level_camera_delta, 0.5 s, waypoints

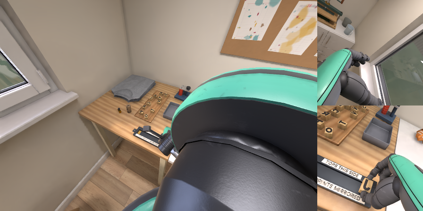R 36 561 328, -24 96 14, 45 -1 89, 15, tips 16 25 124, 16 65 125, 7 45 63, -10 43 56, -22 42 51. L -533 -19 -235, -89 24 38, 36 -14 92, 96, tips 15 12 123, 21 -106 124, 4 -106 125, -13 -107 122, -28 -104 102. Base. Head -52 42. Camera 607, 2 68 73, 100 -3 0

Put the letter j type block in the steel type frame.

R501512500500500500485t501513497i501489497m500500500r501499500l500500500 L500500500 B500500500
